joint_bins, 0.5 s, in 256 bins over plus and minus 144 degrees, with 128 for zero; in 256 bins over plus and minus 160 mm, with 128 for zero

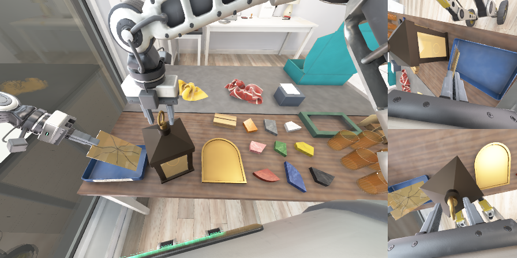R joints 120 8 -111 97 -61 72 92, 381 24 1077, 0 0 -100, -23 -97 0, 47. L joints 95 67 -113 91 135 -67 -3, 421 267 975, -11 -64 -76, 13 75 -65, 2. Torso joints 472. Base. Head -11 50. Camera 115 -15 1340, 62 -13 -77, -20 -98 0

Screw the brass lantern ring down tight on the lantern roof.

122 130 134 128 122 134 74 135 128 128 128 128 128 128 128 0 127 128 128 128 128 128
